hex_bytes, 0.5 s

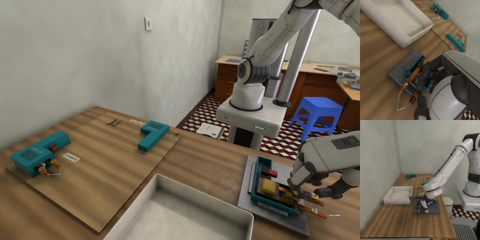R 336 390 273, 0 100 0, -96 0 28, 0, tips 18 51 154, 31 79 157, 9 63 98, -14 59 88, -31 57 79. Base. Camera 433, 0 51 86, 100 0 0

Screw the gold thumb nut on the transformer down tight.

800800800800800800F8080E77F81E7CF87C823800800800800800800800800800800800800
